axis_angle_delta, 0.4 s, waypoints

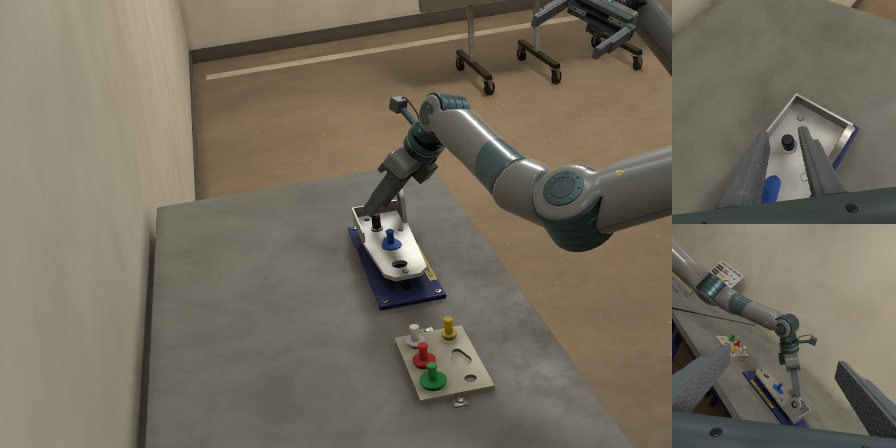R 364 -432 336, 65 76 -7, 72 -58 38, 128. L 758 -249 102, 52 -38 -77, -59 -80 0, 36. Base. Camera 700 1313 817, 8 -90 -43, -99 -3 -12

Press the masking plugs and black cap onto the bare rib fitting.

right position: 0.0 0.1 0.0; rotation: -0.80 -0.59 -0.05 0.1
left position: -3.8 13.7 1.8; rotation: -0.14 -0.27 0.95 6.4
base: 0.0 0.0 0.0
